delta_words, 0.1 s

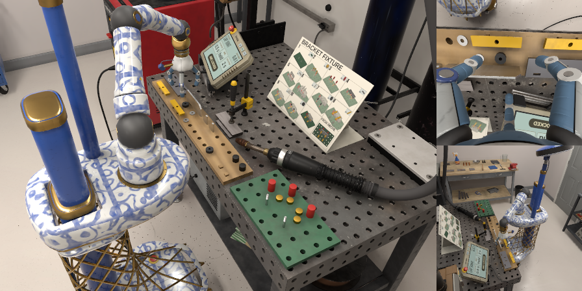R -142 925 1418, 0 100 -2, 2 2 100, 100, tips 0 -58 146, 50 29 147, -51 29 147. Base. Camera 1031, 0 66 75, 100 0 0

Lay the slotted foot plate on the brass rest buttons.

R left 29 down 2 away 62 tipaway 1 cw 1 close 1t500500500i500500500m501500500
